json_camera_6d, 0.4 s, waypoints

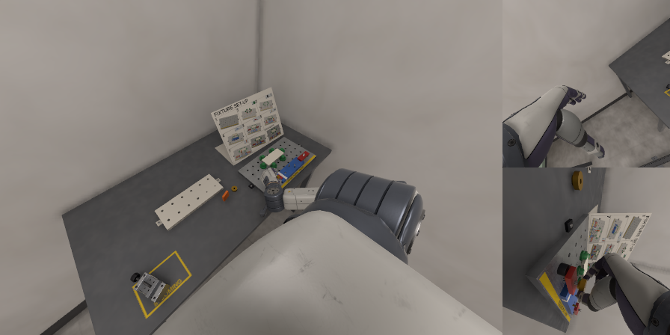R 119 50 806, 59 -10 80, -71 -54 46, 12, tips 15 28 124, 15 66 125, 7 45 63, -10 43 56, -22 42 50. L -561 334 28, 0 64 77, 71 54 -45, 96, tips 15 12 123, 21 -106 124, 4 -106 125, -13 -107 122, -28 -104 102. Base. Head -45 50. Camera 720, 0 -64 -77
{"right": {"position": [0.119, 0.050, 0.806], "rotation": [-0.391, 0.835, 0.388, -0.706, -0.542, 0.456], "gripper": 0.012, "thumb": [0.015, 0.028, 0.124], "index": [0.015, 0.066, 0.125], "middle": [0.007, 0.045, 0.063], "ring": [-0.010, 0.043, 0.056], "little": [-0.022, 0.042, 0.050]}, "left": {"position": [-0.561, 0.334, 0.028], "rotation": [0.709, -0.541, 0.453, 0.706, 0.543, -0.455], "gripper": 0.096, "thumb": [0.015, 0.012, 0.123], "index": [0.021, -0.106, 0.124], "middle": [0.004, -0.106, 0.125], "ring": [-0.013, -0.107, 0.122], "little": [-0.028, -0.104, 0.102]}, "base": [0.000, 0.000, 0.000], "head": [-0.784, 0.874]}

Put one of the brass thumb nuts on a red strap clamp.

{"right": {"position": [0.120, 0.052, 0.809], "rotation": [-0.391, 0.835, 0.388, -0.706, -0.543, 0.456], "gripper": 0.012, "thumb": [0.015, 0.027, 0.124], "index": [0.015, 0.067, 0.125], "middle": [0.007, 0.045, 0.063], "ring": [-0.010, 0.042, 0.056], "little": [-0.021, 0.042, 0.051]}, "left": {"position": [-0.561, 0.334, 0.028], "rotation": [0.709, -0.540, 0.453, 0.706, 0.543, -0.455], "gripper": 0.096, "thumb": [0.015, 0.012, 0.123], "index": [0.021, -0.106, 0.124], "middle": [0.004, -0.106, 0.125], "ring": [-0.013, -0.107, 0.122], "little": [-0.028, -0.104, 0.102]}, "base": [0.000, 0.000, 0.000], "head": [-0.781, 0.874]}
